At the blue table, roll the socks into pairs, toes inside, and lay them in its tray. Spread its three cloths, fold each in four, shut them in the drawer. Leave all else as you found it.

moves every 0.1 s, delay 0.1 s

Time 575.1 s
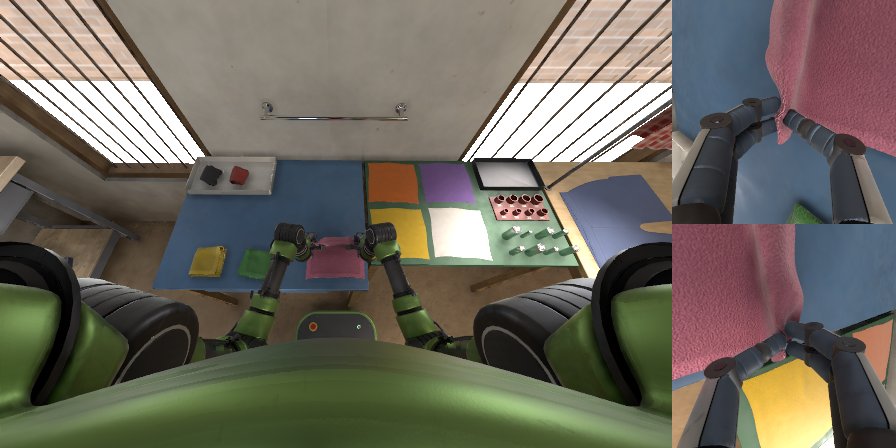C563 R525716338480581555505445583000t500494643i512509645m488509645e559655240 L479716338521581555504555417001t500507642i512489645m488490645e445655240 E500563

R500501481508496497500 L500500482509504503500
R500503481508496496500 L500502481508504504500m500506498
R500505480507497495500 L500505480507504505500
R500506480507497495500 L500507480507503505500
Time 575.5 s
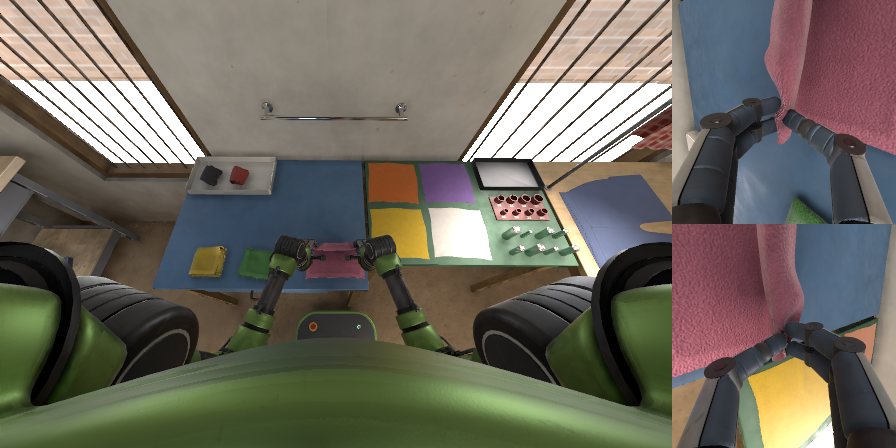C563 R525717332480576562499437578000t500494642i512509645m488509645e563654231 L478717332520576562498563423000t500507642i512489645m488490645e442653231 E500563

R500508480507497495500 L500508480507503504500
R500509481506497496500 L500509481506503504500
R500509483505498497500 L500509483505502504500
R500508485503498497500 L500509484503502503500
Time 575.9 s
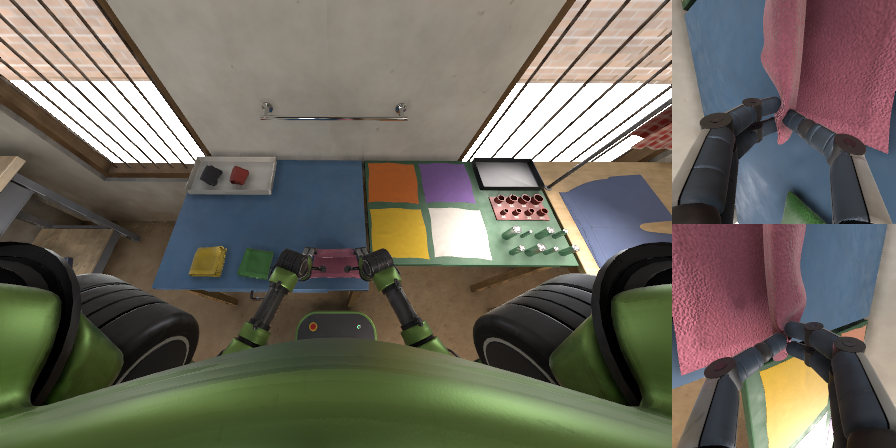C563 R525720325482572567492431572000t500494642i512509645m488509645e567652224 L478719325518572567492569428000t500507642i512489645m488490645e437651224 E500563

R500509486502499497500 L500509486502501503500
R500509487502499497500 L500509486502501503500
R500510487502499497500 L500509488502501503500
R500509488502499498500 L500509488502501502500
